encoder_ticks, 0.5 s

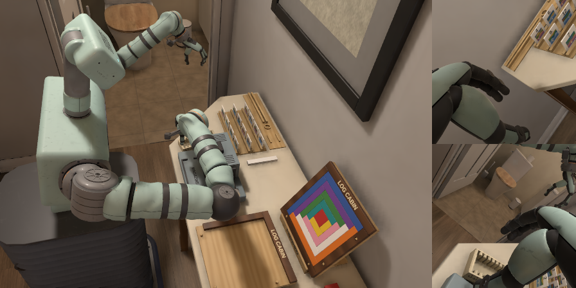R joints 86 32 -69 113 88 -54 27, 364 132 142, -6 19 -98, 4 98 19, 67, tips 13 -1 104, 18 79 106, 3 79 105. L joints 25 63 24 89 104 -107 16, 505 521 172, 0 0 -100, -97 26 0, 48, tips 13 -9 104, 17 -69 105, 3 -69 105. Torso joints 178. Base. Camera 206 -782 1013, 22 67 -71, 96 -26 5
3029,2411,1257,3337,3050,1435,2359,67,13,-1,104,18,79,106,3,79,105,2334,2766,2326,3065,3232,835,2231,48,13,-9,104,17,-69,105,3,-69,105,178,0,0,2048

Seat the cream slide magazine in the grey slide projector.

3071,2327,1243,3206,3122,1410,2269,67,12,-1,105,18,79,106,3,79,105,2334,2766,2326,3063,3232,835,2230,47,13,-9,104,17,-69,105,3,-70,105,178,0,0,2048
